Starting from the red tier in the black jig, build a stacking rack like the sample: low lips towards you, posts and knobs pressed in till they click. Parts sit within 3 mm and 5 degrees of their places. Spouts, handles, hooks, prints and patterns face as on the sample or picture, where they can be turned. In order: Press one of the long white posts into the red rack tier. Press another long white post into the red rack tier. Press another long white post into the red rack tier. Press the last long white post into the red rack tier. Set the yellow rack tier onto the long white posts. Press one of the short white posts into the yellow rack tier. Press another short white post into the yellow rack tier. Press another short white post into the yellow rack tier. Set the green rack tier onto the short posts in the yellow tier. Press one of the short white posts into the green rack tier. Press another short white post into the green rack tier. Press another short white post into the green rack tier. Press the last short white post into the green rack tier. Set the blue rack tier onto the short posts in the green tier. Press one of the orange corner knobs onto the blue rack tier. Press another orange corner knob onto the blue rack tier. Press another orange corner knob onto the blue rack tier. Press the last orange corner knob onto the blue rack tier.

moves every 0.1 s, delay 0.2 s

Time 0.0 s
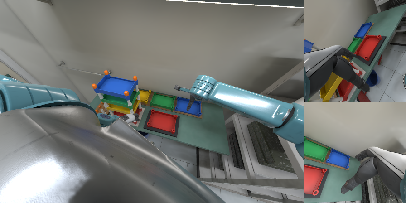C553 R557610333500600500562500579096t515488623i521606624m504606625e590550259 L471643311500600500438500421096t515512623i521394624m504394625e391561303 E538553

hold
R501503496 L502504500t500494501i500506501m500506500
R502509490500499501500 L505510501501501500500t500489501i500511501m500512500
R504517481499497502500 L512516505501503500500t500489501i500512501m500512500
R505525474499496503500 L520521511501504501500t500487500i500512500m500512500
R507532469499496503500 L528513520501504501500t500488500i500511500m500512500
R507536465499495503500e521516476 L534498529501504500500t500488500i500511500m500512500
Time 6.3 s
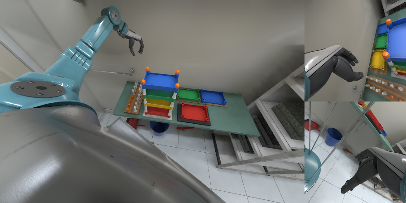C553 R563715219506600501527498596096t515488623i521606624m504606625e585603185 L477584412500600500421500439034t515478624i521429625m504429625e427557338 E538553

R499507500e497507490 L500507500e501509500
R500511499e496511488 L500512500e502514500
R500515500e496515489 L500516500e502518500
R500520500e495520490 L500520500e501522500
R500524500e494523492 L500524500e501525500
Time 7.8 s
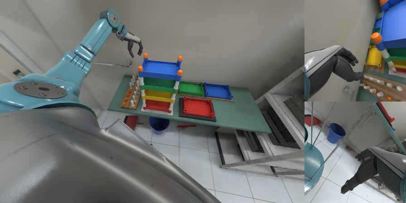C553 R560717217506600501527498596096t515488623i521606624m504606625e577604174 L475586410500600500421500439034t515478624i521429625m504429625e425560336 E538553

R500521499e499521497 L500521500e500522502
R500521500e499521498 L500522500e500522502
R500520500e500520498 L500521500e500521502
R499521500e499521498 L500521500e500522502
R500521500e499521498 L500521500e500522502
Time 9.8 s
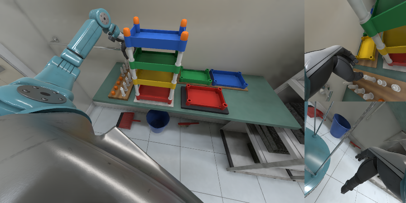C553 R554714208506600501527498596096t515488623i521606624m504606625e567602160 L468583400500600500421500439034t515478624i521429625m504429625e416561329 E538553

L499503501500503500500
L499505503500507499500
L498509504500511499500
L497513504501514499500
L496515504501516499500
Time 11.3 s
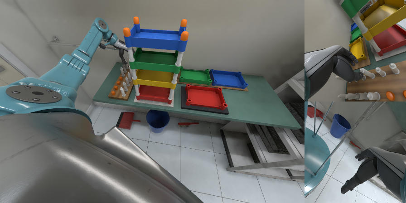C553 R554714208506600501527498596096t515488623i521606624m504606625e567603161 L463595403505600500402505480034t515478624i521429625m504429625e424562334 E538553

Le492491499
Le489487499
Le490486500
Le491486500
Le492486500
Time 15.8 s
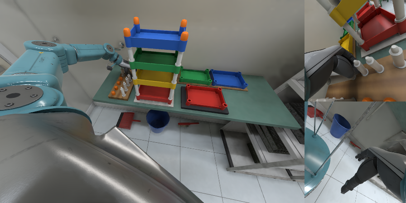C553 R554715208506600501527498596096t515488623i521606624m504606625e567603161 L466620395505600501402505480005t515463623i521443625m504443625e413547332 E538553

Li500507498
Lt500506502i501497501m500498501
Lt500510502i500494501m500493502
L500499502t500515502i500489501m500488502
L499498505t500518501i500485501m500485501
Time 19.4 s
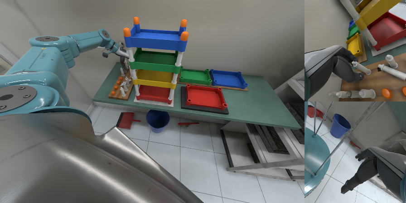C553 R554715208506600501527498596096t515488623i521606624m504606625e567603161 L462606404505600501402505480040t515481624i521426625m504426625e418545335 E538553

hold
hold
hold
hold
hold
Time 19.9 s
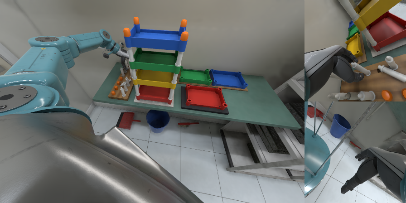C553 R554715208506600501527498596096t515488623i521606624m504606625e567603161 L463607403505600501402505480040t515481624i521426625m504426625e418545335 E538553

hold
hold
L501511499t500496500i500504500m500504500
L501521499
L501525499t500496500i500505500m500505500
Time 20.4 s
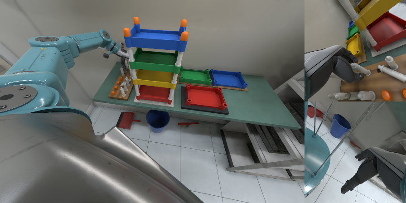C553 R554715208506600501527498596096t515488623i521606624m504606625e567603161 L463607403505600501402505480040t515481624i521426625m504426625e418546335 E538553

L501523500t500497500i500504500m500505500
L500519500t500497500i500504500m500505500
L500513500i500504500m500505500
L500507500t500497500i500504500m500505500
L500503500t500497500i500504500m500505500
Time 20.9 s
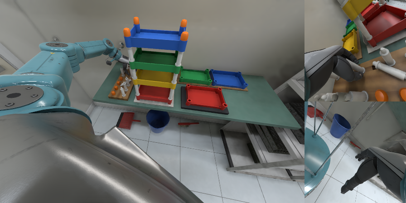C553 R554715208506600501527498596096t515488623i521606624m504606625e567603161 L464619403505600501402505480028t515476624i521432625m504434625e421551335 E538553

Li500505500m500505500
Lt500497500i500505500m500505500
Lt499497500i500505500m500505500
Lt499497500i500505500
Lt500496500
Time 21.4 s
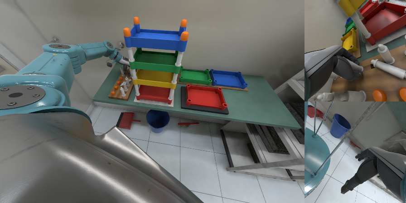C553 R554715208506600501527498596096t515488623i521606624m504606625e567603161 L463620403505600501402505480017t516472624i521439625m504441625e422551335 E538553

L500499500t500496500i500501500
L500491500i500503499m500501499
L501482500t501492498i499506498m500503499
L504472501t501489496i499509496m500504498
L508466502t501488496
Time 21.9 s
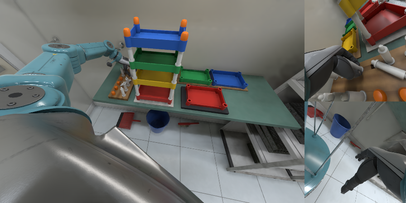C553 R554715208506600501527498596096t515488623i521606624m504606625e567603161 L464619403505600501402505480012t515470624i521442626m504443625e421550335 E538553

L514458503499499499500t501487496i500510497m501505498e499482502
L518451504e502480502
L520449504499498499500e505482504
L522450503499498499500t502486496e508484505
L524450502499498499500e510484505
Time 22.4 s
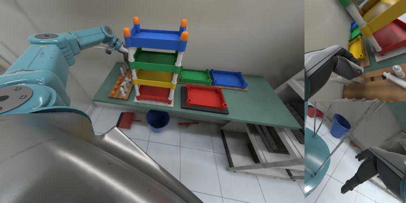C553 R554714208506600501527498596096t515488623i521606624m504606625e567603161 L470596404506600501403506479010t515469624i522444625m505445625e420540336 E538553

L526451502e514483505
L527452501500498499500
L528453500499497499500
L530454499499497499500
L532455498500497499500
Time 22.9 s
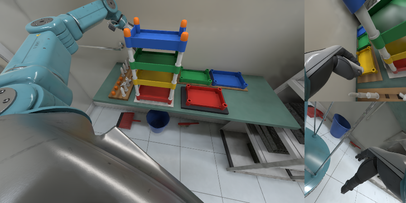C553 R554715208506600501527498596096t515488623i521606624m504606625e567603161 L484570405508600500404507475010t515469624i522444625m505445625e427532339 E538553

L535458496500497499500
L537461494500497499500
L540464492500496499500e525479501
L543467490500495499500e525478500
L545470487500495499500
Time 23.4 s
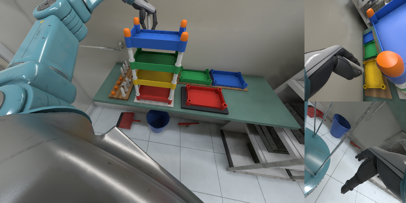C553 R554715208506600501527498596096t515488623i521606624m504606625e567603161 L502547403509600499405509469010t515469624i522444625m505445625e440522341 E538553

L546474485500495499500
L547480484500495499500
L549484481500495499500
L549488478500494500500
L549491476501494500500e527487495
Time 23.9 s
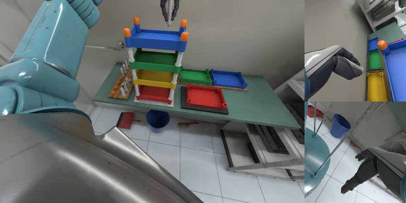C553 R554715208506600501527498596096t515488623i521606624m504606625e567603161 L527534395511599500409510460010t515469624i522444625m505445625e455514340 E538553

L548495475501495500500e526488493
L547498473501495499500e525490493
L546502471500495499500e525491492
L545505469500495500500
L544507467501495500500
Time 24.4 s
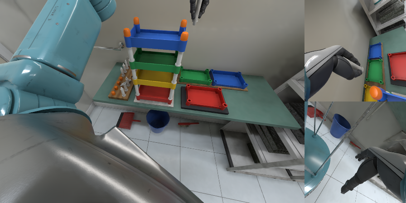C553 R554714208506600501527498596096t515488623i521606624m504606625e567603161 L552530382511599502413510451010t515469624i522444625m505445625e469508336 E538553

L543510466501496500500
L540513465500496501500
L538516464500496501500t503486496
L536521464500497501500e527499486
L535525465501497500500
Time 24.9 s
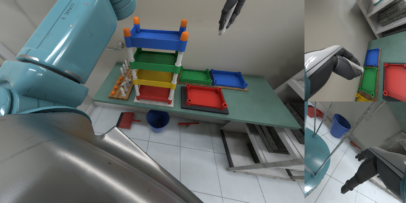C553 R554715208506600501527498596096t515488623i521606624m504606625e567603161 L573535366509600503417509445010t515469624i522444625m505445625e481506331 E538553

L532528466501497500500
L529533468500497501500
L526538471
L523542473500498500500e522513489
L519545476500498500500e521513489
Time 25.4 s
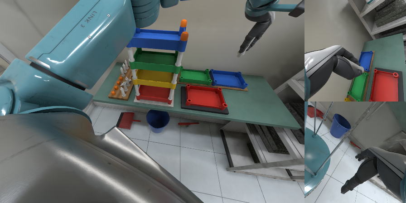C553 R554715208506600501527498596096t515488623i521606624m504606625e567603161 L591549347507600504421508440010t516469624i522444626m505445625e495509324 E538553

L516548480e519519492
L513550484500499501500e515532497
L510552487e513540500
L508553490e510543500
L506554492e506548500
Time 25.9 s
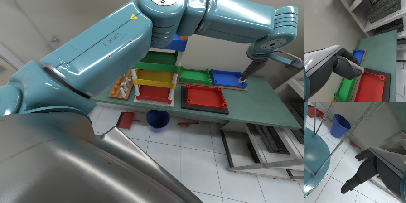C553 R554714208506600501527498596096t515488623i521606624m504606625e567602160 L601573335506600504422507438010t516469624i522444626m505445625e505519320 E538553

L504549495e503545499
L502542497e501538497
L501531499i499510496m500504499e501530496
L500523499e500522496
L500512500e500512498
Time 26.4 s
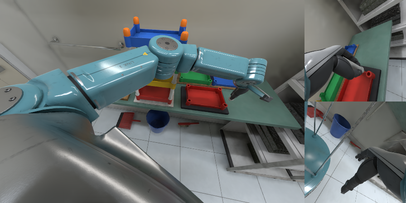C553 R554714208506600501527498596096t515488623i521606624m504606625e567603161 L604601331506600504422507437010t516469624i522444626m505445625e509545318 E538553

L500504500
hold
hold
hold
L500503501501499501500
L501506502500499502500
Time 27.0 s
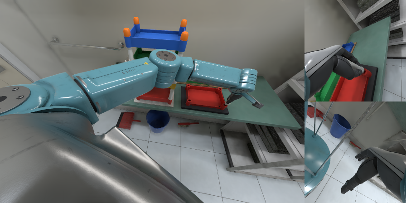C553 R554714208506600501527498596096t515488623i521606624m504606625e567603161 L604606332506600504422507437010t516469624i522444625m505445625e509548318 E538553

L501508501500500502500
L501508500
L500510500
L499510500
L499510500
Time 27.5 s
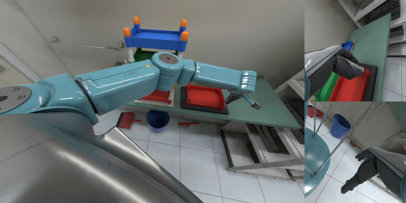C553 R554714208506600501527498596096t515488623i521606624m504606625e567603161 L604609332504600505423506437010t516469624i522444625m505445625e511550316 E538553

L499510500
L498513500
L497515499
L496515499
L496515500t500486496i498509497m500504498
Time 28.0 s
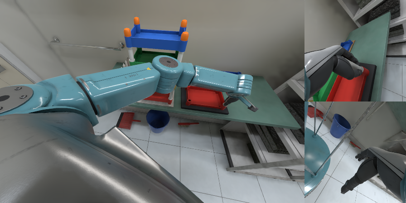C553 R554715208506600501527498596096t515488623i521606624m504606625e568603161 L604612332504600505423507437009t516469624i522444625m505445625e511552315 E538553

hold
hold
hold
L499508501t501490497i500508497m500504498
L501503501t500497499i500503499m500501499e501507497
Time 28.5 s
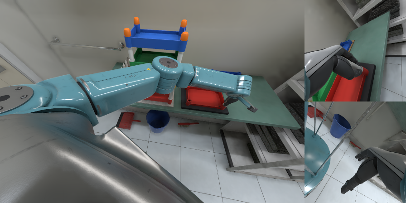C553 R554715208506600501527498596096t515488623i521606624m504606625e567603161 L604612332504600505422506437009t515468624i521443626m504445625e511552315 E538553

L501501501t500501500i500499500m500499500
L501498500t500501500m500498500
L500491500t500501500i500498500m500498500
L500481500t500502500i500497500m500497500
L500469501t500505500i500493500m500493500
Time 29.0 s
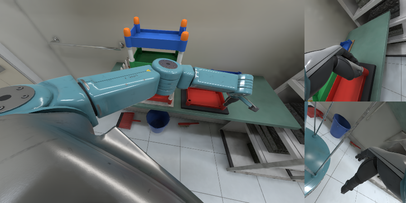C553 R554714208506600501527498596096t515488623i521606624m504606625e567603161 L604612332503600504423505437013t515470624i521442626m504444625e511553314 E538553

L500462500t500511500i500488500m500487500
L500457500t500508500m500488500e499474506
L499455499t500504500e499471505
L496458494501500501500t500499500
L492462488502501502500
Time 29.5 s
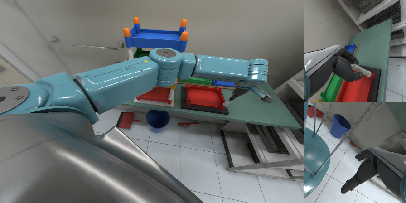C553 R554715208506600501527498596096t515488623i521606624m504606625e567603161 L604596332504600505423506437033t515479624i521431626m504432625e510545318 E538553

L486459486504501502500
L481453485505501502500
L477449488505501503500e488467508
L476449493505501503500
L474451500505501503500
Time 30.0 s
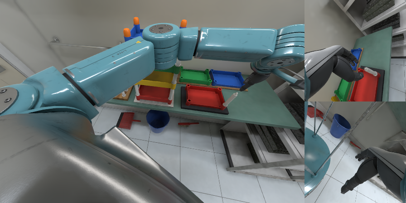C553 R554715208506600501527498596096t515488623i521606624m504606625e567603161 L597570326501599511421508439035t515478624i521429626m504429625e505528322 E538553

L473452507504502502500
L473453515503502502500
L473455522503501502500
L473459527502501501500e476480509
L472463531501502501500e475485510
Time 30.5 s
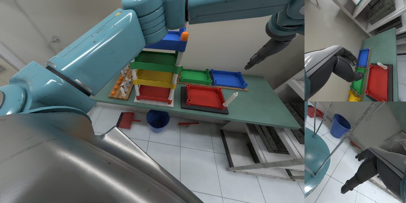C553 R554715208506600501527498596096t515488623i521606624m504606625e567603161 L583543329498598519419510442035t515478624i521429626m504429625e495515327 E538553

L470466535e474492511
L469470537500501501500e475493510
L468475538
L466479539500501500500
L464484541500502500500
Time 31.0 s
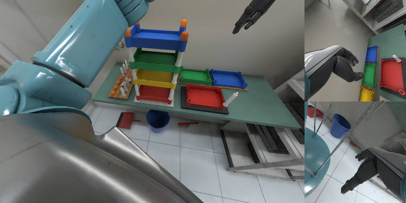C553 R554715208506600501527498596096t515488623i521606624m504606625e567603161 L569526345497598521418510444035t515478624i521429626m504429625e483510332 E538553

L462488541499502500500
L460494540
L459499539499501499500e466506509
L458504537498501499500
L456508535498501500500
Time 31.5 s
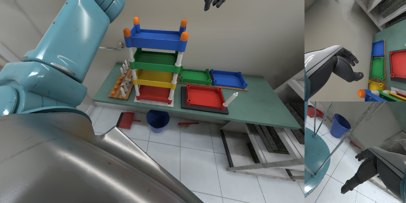C553 R554715208506600501527498596096t515488623i521606624m504606625e567603161 L549518366498598520416509446035t515478624i521429626m504429625e468511337 E538553

L456514533498502500500
L456518531497502499500
L455521529497501499500
L456524527498501500500
L457527525498501500500e468516499
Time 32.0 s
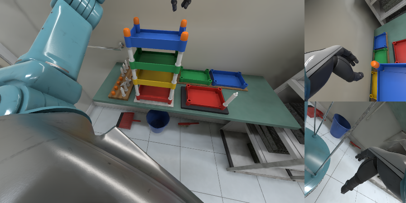C553 R554715208506600501527498596096t515488623i521606624m504606625e567603161 L523525386501599515415509448035t515478624i521429626m504429625e447520341 E538553

L457530524497501499500e470515498
L457532522497501499500e471517496
L458533521498501499500e474516496
L460535520498501500500
L461537518497501500500
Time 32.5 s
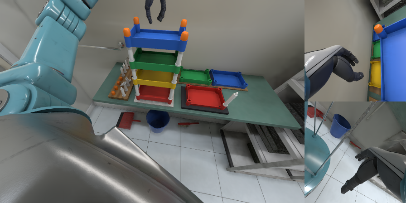C553 R554714208506600501527498596096t515488623i521606624m504606625e567603161 L503539398502599511414508450035t515478624i521429626m504429625e434527340 E538553

L463538517497500499500
L464540516498500499500
L465543515498501500500
L467545514498501500500
L471548512498501500500
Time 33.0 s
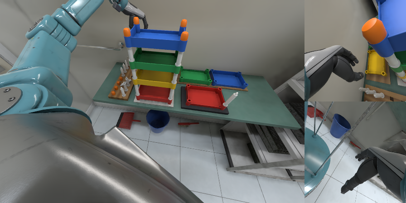C553 R554714208506600501527498596096t515488623i521606624m504606625e567603161 L482559407504600507414507450035t515478624i521429626m504429625e423535337 E538553

L475548510498500500500
L482546508
L488542505499500500500
L493533502e501507500
L497522501
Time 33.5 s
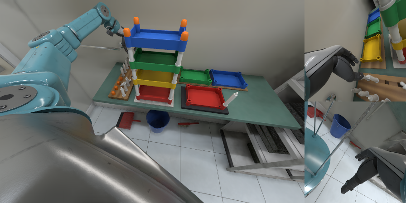C553 R554714208506600501527498596096t515488623i521606624m504606625e567603161 L467583413504600503413505451035t515478624i521429626m504429625e420543336 E538553

L499511501
hold
hold
hold
L501519500502505501500t500495500i500506500m500504500
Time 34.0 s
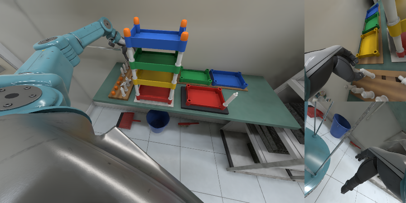C553 R554715208506600501527498596096t515488623i521606624m504606625e567603161 L466594414504600503413505451035t515478624i521429626m504429625e421546336 E538553

L501540501504508502500
L500550501503506501500i500506499m500504500
L500547500t500496500i500506499m500504500
L500536500i500505500m500504500
L500525500t500497500m500504500
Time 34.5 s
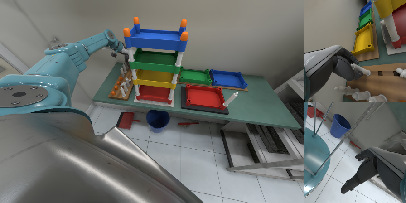C553 R554715208506600501527498596096t515488623i521606624m504606625e567603161 L466610414503600506409505458025t515474624i521435625m504433625e424552336 E538553

L500514500t500497500i500504500m500504500
L500506500t500496500i500505500m500504500
Lm500504500
L500501500t500501500i500499500m500504500
Lt500499500i500501499m500499500
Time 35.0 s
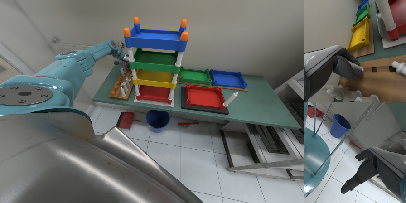C553 R554715208506600501527498596096t515488623i521606624m504606625e567603161 L466620415503600506409505458015t515470624i521441626m504439625e428557337 E538553

L500499500t500494498i499505498m500500499
L500491500t501488497i499509498m500501499
L501482500t501485496i499510497m500504499
L502472500
L505465499499500499500i499510496
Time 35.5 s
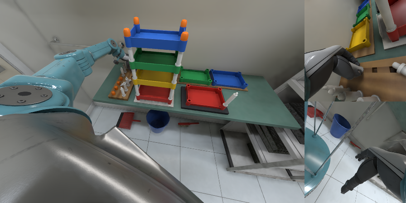C553 R554715208506600501527498596096t515488623i521606624m504606625e567603161 L466617414503600506409505458011t515468624i521443625m504441624e427557337 E538553

L508457499498500498500i499511496m500503499e494480502
L512451498497500498500t502487496
L515448497496499497500
L517449497496499497500
L518450497497498497500
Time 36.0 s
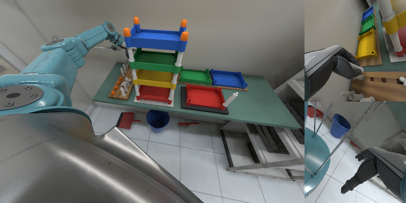C553 R554715208506600501527498596096t515488623i521606624m504606625e567603161 L471593414506600502410507458010t515467624i521443625m504442625e424546337 E538553

L521450497497498497500
L523451497497498497500
L524453497497497498500
L527455496497496498500
L530456496498495498500e518478505
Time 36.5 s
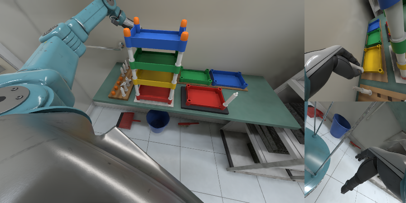C553 R554715208506600501527498596096t515488623i521606624m504606625e567603161 L481569412511599498411509454010t515467624i521443625m504442625e428539339 E538553

L533458496499494499500
L535459495499493499500
L537462493500493500500
L539464491501492501500
L540466489502491501500
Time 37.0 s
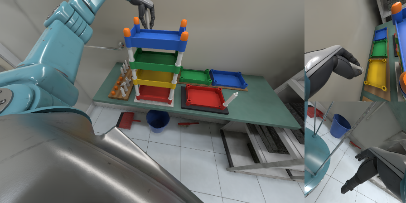C553 R554715208506600501527498596096t515488623i521606624m504606625e567603161 L498546409514599496417509445010t515467624i521443625m504442625e439529342 E538553

L541467486503489502500
L541468483503488504500
L540469481503488505500
L535472480504489505500
L530477480503490505500e526478491
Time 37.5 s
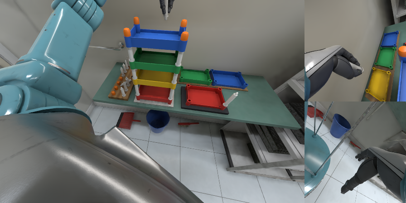C553 R554715208506600501527498596096t515488623i521606624m504606625e567603161 L520528402509600502429507430010t515467624i521443625m504442625e452518341 E538553

L522484484502492505500e523480491
L515490488502494504500
L508495494
hold
hold
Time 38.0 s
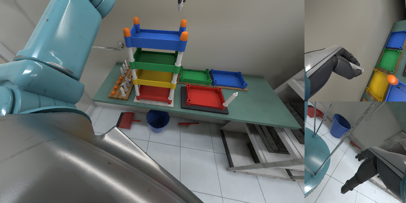C553 R554715208506600501527498596096t515488623i521606624m504606625e567603161 L532519394499600507440505421010t515467624i521443625m504442625e465508337 E538553

hold
B500499500
B503493498
B507481495
B512467493
B516455490
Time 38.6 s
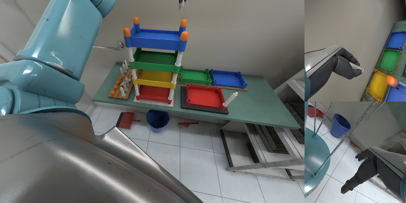C553 R554714208506600501527498596096t515488623i521606624m504606625e568603161 L532519394500600507439506421010t515467624i521443625m504442625e466508337 E538553

B519448488
B520445488
B519447488
B517452489
B514460491
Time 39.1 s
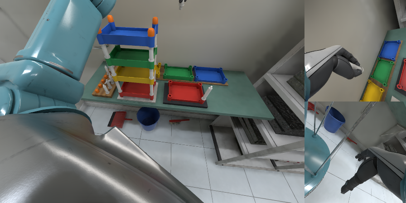C553 R553715208506600501527498596096t515488623i521606624m504606625e570603159 L532519394500600507439505421010t515467624i521443625m504442625e468508336 E538553

B510471494
B506485496
hold
hold
hold
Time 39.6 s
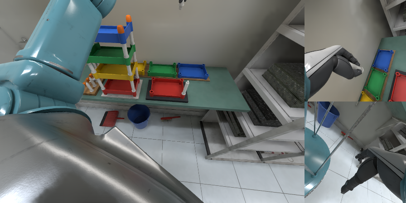C553 R553715208505600501527498596096t515488623i521606624m504606625e566603161 L532519394499600507439505421010t515467624i521443625m504442625e464508337 E538553

hold
hold
hold
hold
L508504497500497500500
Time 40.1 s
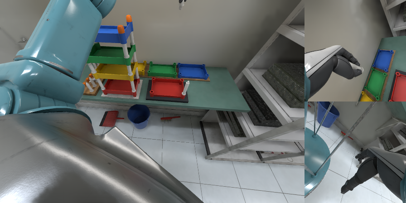C553 R554715208506600501527498596096t515488623i521606624m504606625e567603161 L532519394500600507439505421010t515467624i521443625m504442625e465508337 E538553

L516509494499493500500
L525517491499489501500
L530524489498487501500
L534533486498484501500m501504498
L534539486498482500500
